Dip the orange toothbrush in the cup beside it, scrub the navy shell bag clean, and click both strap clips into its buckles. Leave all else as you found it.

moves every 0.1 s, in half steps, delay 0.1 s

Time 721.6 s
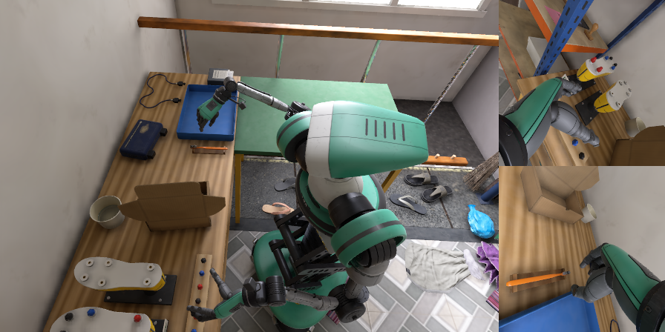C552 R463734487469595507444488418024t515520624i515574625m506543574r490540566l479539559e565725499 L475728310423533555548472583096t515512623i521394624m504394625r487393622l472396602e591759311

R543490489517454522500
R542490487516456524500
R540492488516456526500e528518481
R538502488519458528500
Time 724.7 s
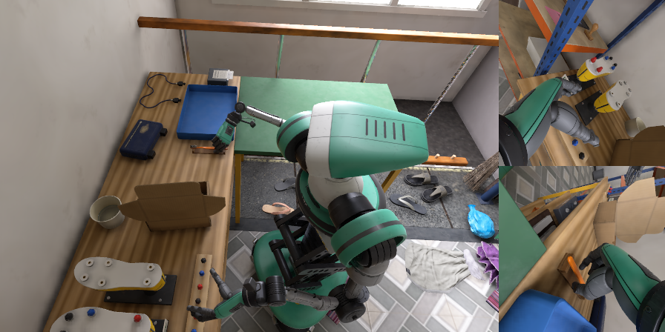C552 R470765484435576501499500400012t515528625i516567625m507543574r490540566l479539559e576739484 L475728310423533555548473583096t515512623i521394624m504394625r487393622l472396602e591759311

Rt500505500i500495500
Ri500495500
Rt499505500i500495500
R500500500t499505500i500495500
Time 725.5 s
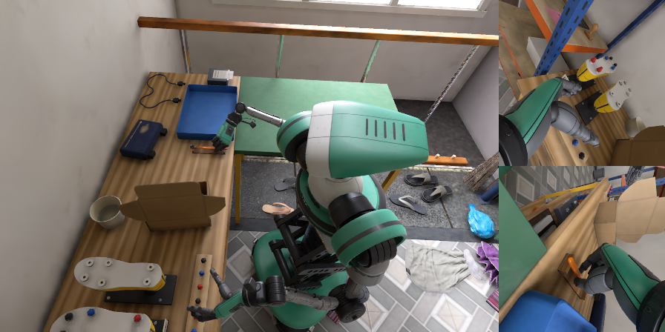C552 R470765484436576500500500400001t515535625i516559626m507543574r490540566l479539559e576739485 L475728310423533555548473583096t515512623i521394624m504394625r487393622l472396602e591759311

Rt501514495i502487495
Rm500500497r500500497l501501497
Ri502487495m500500497r500500497l501500498
R500496500t502513496m500500497l500500498
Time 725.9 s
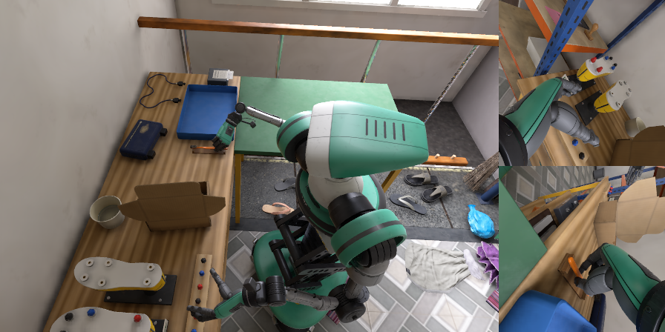C552 R470765484436576500500500400000t515537624i516558625m507543571r490540563l479540556e576739485 L475728310423533555548473583096t515512623i521394624m504394625r487393622l472396602e591759311

R500478500m500500497r500500497l500500498
R500456500
R502436499m500500497r500500497l500501498
R503422497
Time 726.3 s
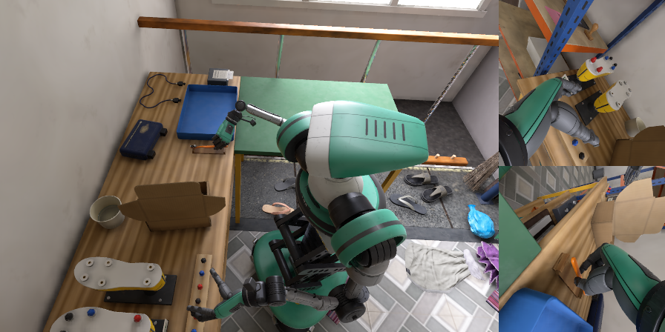C552 R470759484436577500500500400000t515536624i516558625m507544567r491540559l479540554e575737486 L475728310423533555548473583096t515512623i521394624m504394625r487393622l472396602e591759311

R494412487492506500500m500500497r499501498l500501498
R478410475482512501500
R456428457471520500500e467502510
R437448442461526501500m500501498r500501499l500501499e463510503
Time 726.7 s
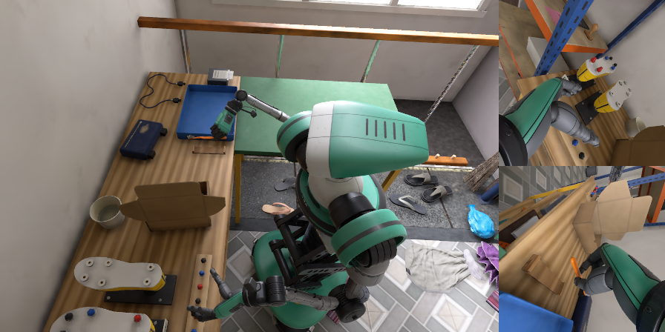C552 R468741480435576497494491401000t515536624i516558625m507544564r490541557l479541552e570736489 L475728310423533555548473583096t515512623i521394624m504394625r487393622l472396602e591759311

R426460435456530501500e461516495
R425464433456530499500
R427466432455530497500r500502499
R427468432453528495500
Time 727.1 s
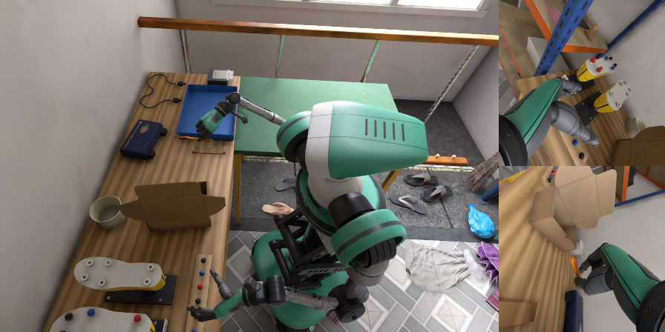C552 R451731464435575486470458414000t515536624i516558625m507545563r490542556l478542551e561739488 L475728310423533555548473584096t515512623i521394624m504394625r487393622l472396602e591759311

R425468433455528495500
R425470433454530493500
R427472432455530490500
R427474432455528489500
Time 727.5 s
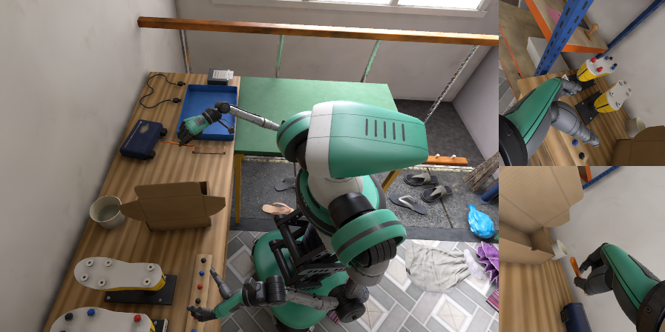C552 R437725451436573475454438437000t515536624i516558625m507545563r490543556l478542551e551740487 L475728310423533555548473584096t515512623i521394624m504394625r487393622l472396602e591759311

R426476435456528486500
R426480435456528484500
R428482434457526482500
R427484432457526482500
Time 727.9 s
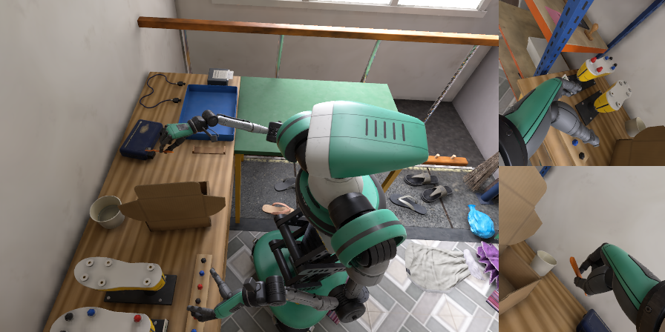C552 R421720437439571464436429469000t515536624i516558625m507545563r490543556l478542551e536742482 L475728310423533555548473584096t515512623i521394624m504394625r487393622l472396602e591759311

R427484432458526479500
R427486432460526477500
R427488432459526475500
R427490430460526472500
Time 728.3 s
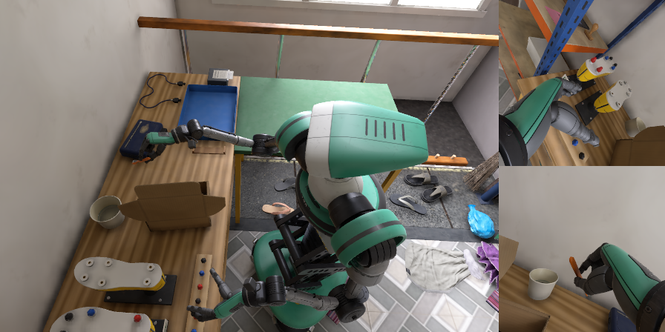C552 R406717423443568453422437503000t515536624i516558625m507545563r490543556l478542551e519747462 L475728310423533555548473584096t515512623i521394624m504394625r487393622l472396602e591759311

R427492430462524470500
R429492432464522469500
R429494432465522469500
R429496432467522466500
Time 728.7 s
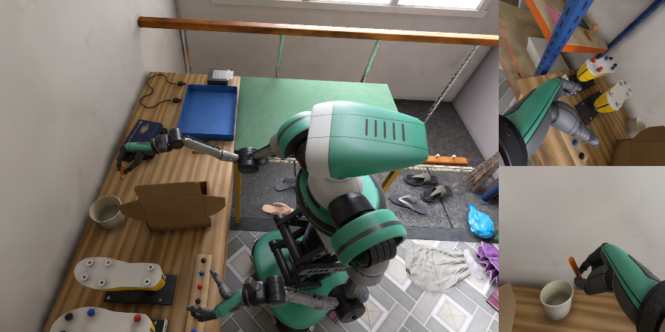C552 R391715409450565443414461532000t515536624i516558625m507545563r490543556l478542551e504741440 L475728310423533555548473584096t515512623i521394624m504394625r487393622l472396602e591759311

R432496433469522466500e441432430
R437496437471520467500e444424459
R453498454477516473500e456434480
R468500470486510481500e472452483
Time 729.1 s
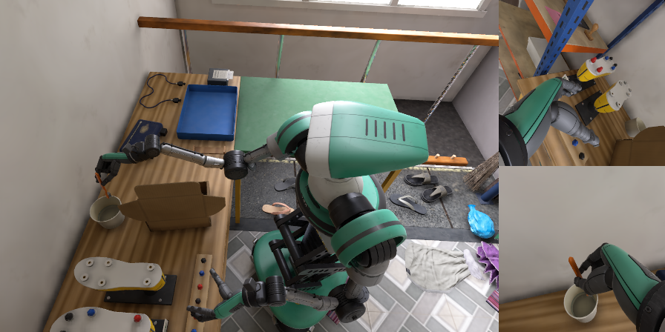C552 R376714394457562434414495551000t515536624i516558625m507545563r490543556l478542551e492726430 L475728310423533555548472584096t515512623i521394624m504394625r487393622l472396602e591759311

R485500484493506492500e486474488
R496500493
hold
hold
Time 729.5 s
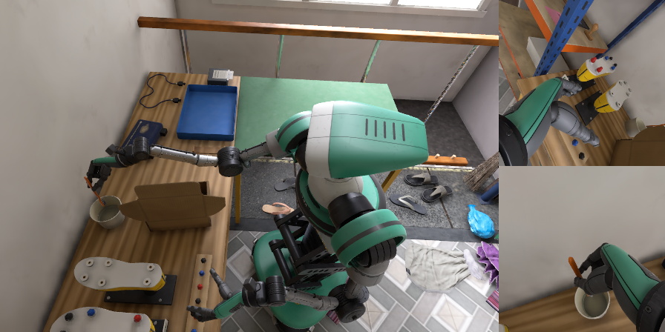C552 R374714392458561433415500553000t515536624i516558625m507545563r490543556l478542551e491723429 L475728310423533555548473583096t515512623i521394624m504394625r487393622l472396602e591759311

R500518500
R500540500
R499560502
R499570502501500498500
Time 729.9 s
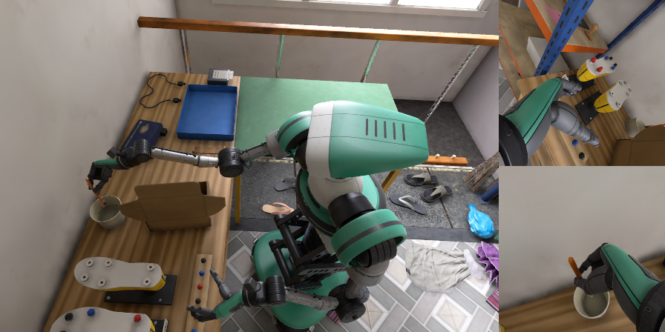C552 R374720392458561433415499553000t515536624i516558625m507545563r490543556l478542551e492726429 L475728310423533555548472583096t515512623i521394624m504394625r487393622l472396602e592759311

R499576502
R499572502
R499556502
R499538502
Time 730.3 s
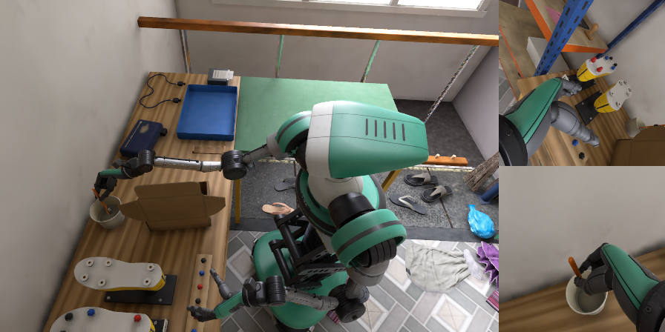C552 R373736393458562434415500553000t515536624i516558625m507545563r490543556l478542551e495731430 L475728310423533555548472583096t515512623i521394624m504394625r487393622l472396602e591759311

R501518502
hold
hold
R500494500500498500500
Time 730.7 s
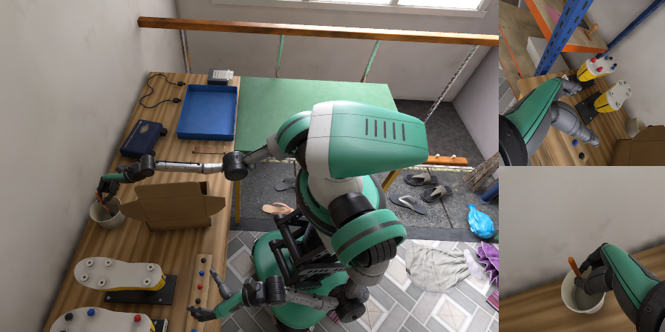C552 R373739393458562434415500553000t515536624i516558625m507545563r490543556l478542551e496731430 L475728310423533555548473583096t515512623i521394624m504394625r487393622l472396602e591759311

R500476500
R500452500
R500428500
R501416502
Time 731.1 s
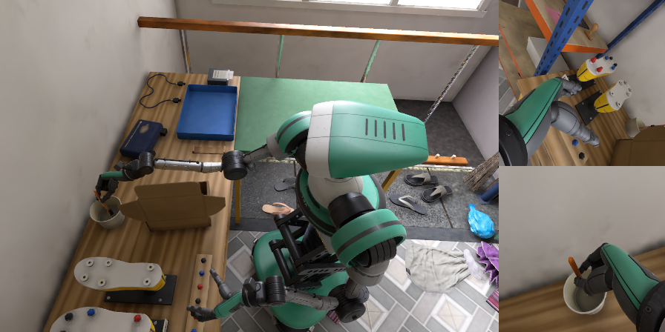C552 R373732393459562433415500553000t515536624i516558625m507545563r490543556l478542551e494728430 L475728310423533555548473583096t515512623i521394624m504394625r487393622l472396602e591759311

R501414510498502501500
R501424525496504501500
R505448557493508504500
R508472588492512507500
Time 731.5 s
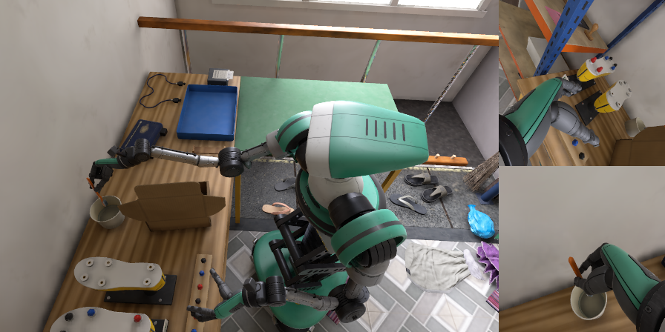C552 R374715397457560433416500554000t515536624i516558625m507545563r490543556l478542551e491725431 L475728310423533555548472583096t515512623i521394624m504394625r487393622l472396602e592759311

R511486605490514507500
R511488607488514508500
R509492606488514510500
R508494604490514509500e518522547
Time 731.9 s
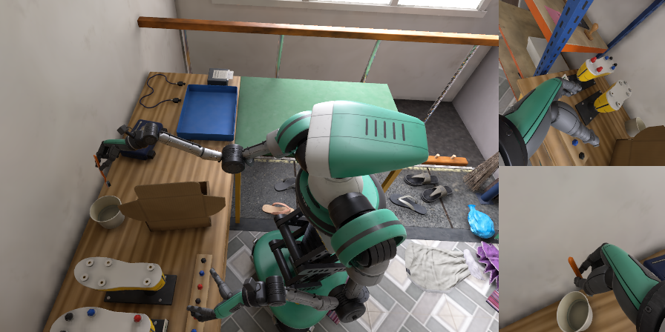C552 R375711419447552434422500563000t515536624i516558625m507545563r490543556l478542551e495731440 L475728310423533555548472583096t515512623i521394624m504394625r487393622l472396602e592759311

R510496603490514509500
R511498605490514509500
R509500606490514509500
R509504606490514509500
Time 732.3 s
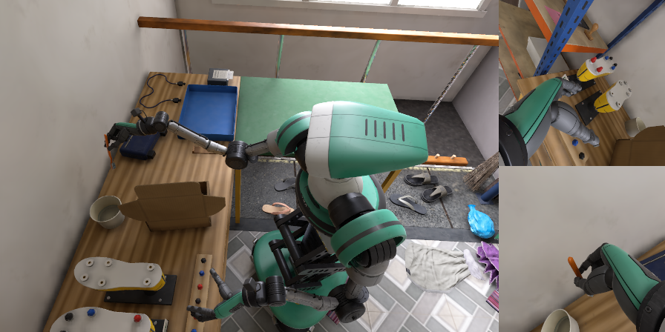C552 R377710441436543436429500570000t515536624i516558625m507545563r490543556l478542551e499735449 L475728310423533555548473583096t515512623i521394624m504394625r487393622l472396602e591759311

R510508603491516511500
R510512603491516511500
R510514603491514511500
R510518603493514511500
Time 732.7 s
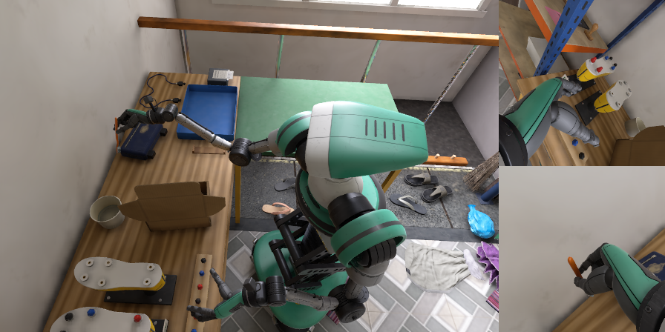C552 R379712464427534441437500578000t515536624i516558625m507545563r490543556l478542551e503737455 L475728310423533555548473583096t515512623i521394624m504394625r487393622l472396602e591759311

R510520603493516511500
R510522602493516511500
R510524602491514513500
R509528598493514512500
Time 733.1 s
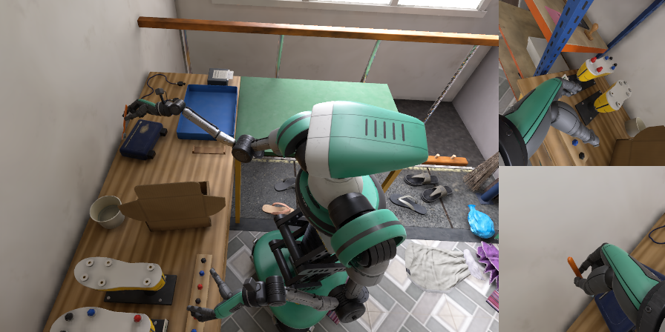C552 R380716487418524447446500584000t515536624i516558625m507545563r490543556l478542551e506738461 L475728310423533555548473583096t515512623i521394624m504394625r487393622l472396602e591759311

R509532585495512510500
R507538565495510506500
R505540536497506503500
R502538512
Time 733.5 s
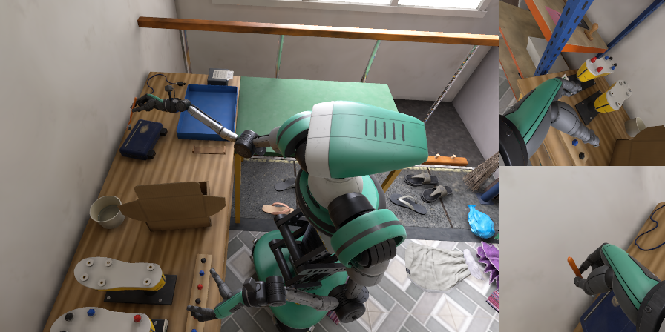C552 R382723503413517453452500588000t515536624i516558625m507545563r490543556l478542551e508737465 L475728310423533555548473583096t515512623i521394624m504394625r487393622l472396602e591759311

R501524502
hold
hold
hold
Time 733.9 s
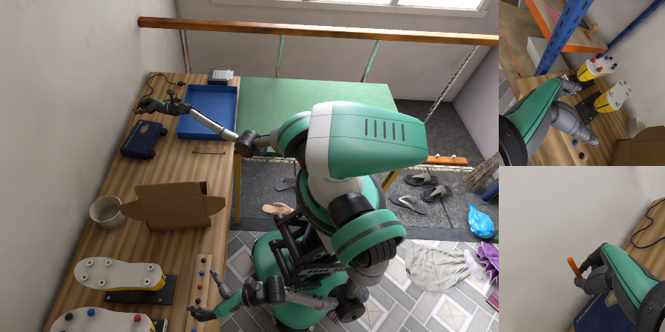C552 R382728504413516453453500588000t515536624i516558625m507545563r490543556l478542551e509737465 L475728310423533555548473583096t515512623i521394624m504394625r487393622l472396602e591759311

hold
R499498498
hold
hold
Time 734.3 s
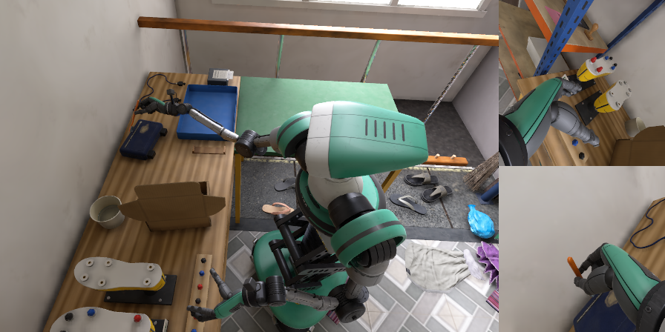C552 R382727504413516453453500588000t515536624i516558625m507545563r490543556l478542551e509737465 L475728310423533555548473583096t515512623i521394624m504394625r487393622l472396602e591759311

hold
R516504510
R532512522501500502500
R540516528
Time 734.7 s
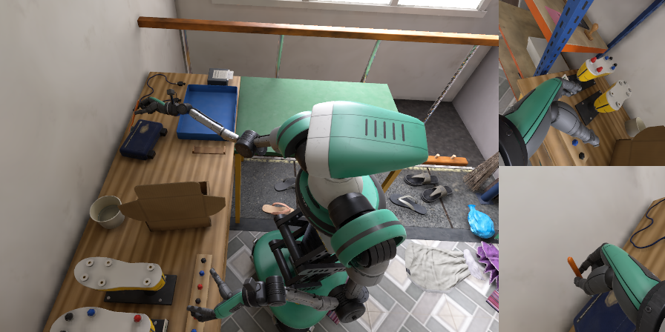C552 R384728505413516453453500588000t515536624i516558625m507545563r490543556l478542551e511739466 L475728310423533555548472583096t515512623i521394624m504394625r487393622l472396602e591759311

R542516529
R544516528501500498500
R546520528504500493500
R547524525508500485500
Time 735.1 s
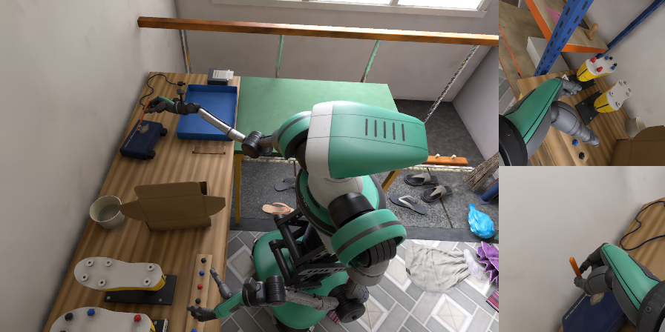C552 R393732511413518454453499588000t515536624i516558625m507545563r490543556l478542551e519743469 L475728310423533555548472583096t515512623i521394624m504394625r487393622l472396602e591759311

R547530525509500481500
R545534524511500480500
R540538521511500480500
R532536517509500483500
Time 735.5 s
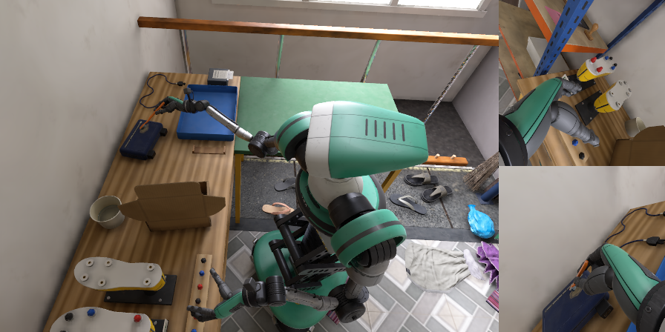C552 R403739516416532456453499588000t515536624i516558625m507545563r490543556l478542551e526745473 L475728310423533555548473583096t515512623i521394624m504394625r487393622l472396602e591759311

R523528514507500488500
R512516507504500493500
hold
Rt499509497i501491497
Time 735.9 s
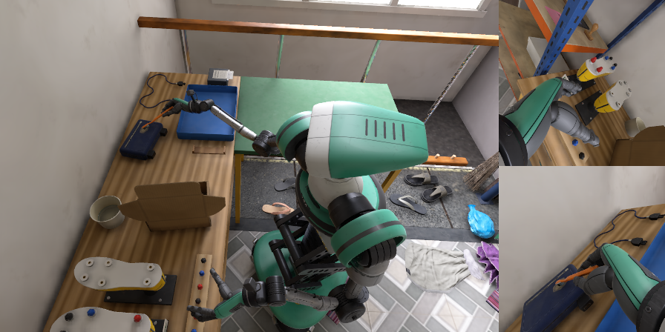C552 R407744519419540457453499588000t517536624i516558625m507545563r490543556l478542551e528745474 L475728310423533555548473583096t515512623i521394624m504394625r487393622l472396602e591759311

hold
R497502497t498509497
R491502484
R486504469
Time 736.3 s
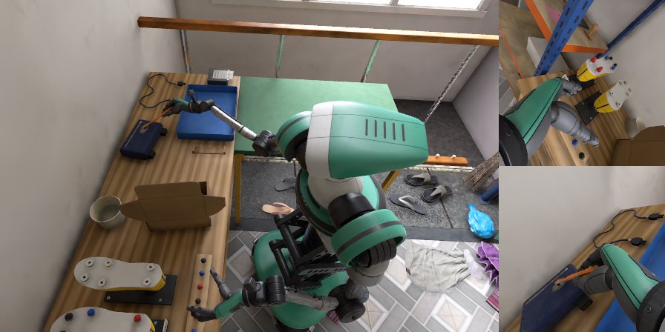C552 R407745518419540457453499588000t517536624i516558625m507545563r490543556l478542551e528746473 L475728310423533555548473583096t515512623i521394624m504394625r487393622l472396602e591759311

R482504460t498511496i502489496
R484504461499498498500t498512496i502487496
R506502486t498512496i502486495
R533502513
